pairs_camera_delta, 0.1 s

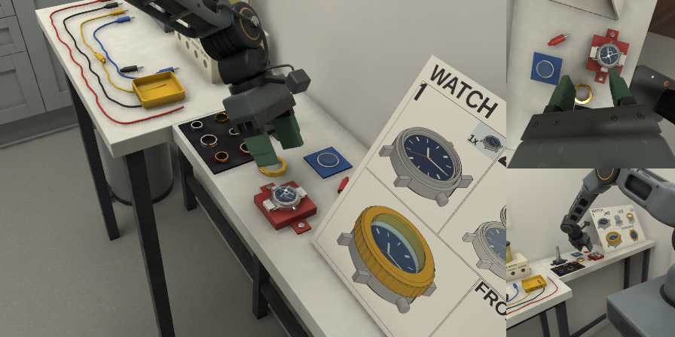R 39 -30 797, 38 89 23, -61 43 -66, 56. Camera 578, 1 -75 -67

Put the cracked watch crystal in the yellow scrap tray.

position x=+4 y=+8 z=-21 rotation rx=-5.6 ry=+1.2 rz=-14.2
